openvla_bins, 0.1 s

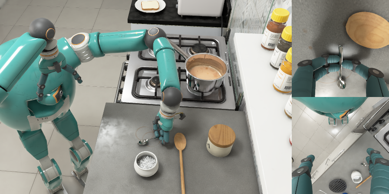R -301 -34 1043, 1 69 72, 77 -46 44, 126, tips 0 -75 146, 12 74 147, -12 74 147. L 57 168 1216, -15 72 68, 29 69 -66, 4, tips 0 12 129, 12 -10 129, -12 -8 130. Camera 994, 0 -69 -72

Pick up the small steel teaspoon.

128 128 128 128 128 128 255 128 128 128 128 128 128 128 128 128 128 127 127 128 128 128 4 128 128 128 128 128 128 128 128 128
